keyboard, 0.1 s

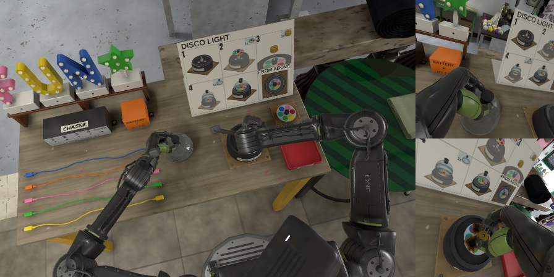R 98 988 454, 0 100 0, 30 0 96, 16, tips 16 32 124, 23 62 125, 6 63 125, -10 40 60, -21 40 54. L -154 990 440, 70 61 38, 48 0 -88, 10, tips 15 -29 124, 15 -63 126, 6 -45 63, -10 -43 56, -22 -42 51. Base. Camera 1084, -4 91 41, 100 4 0

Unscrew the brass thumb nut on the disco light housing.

R> r1 q11 x15 L> x10
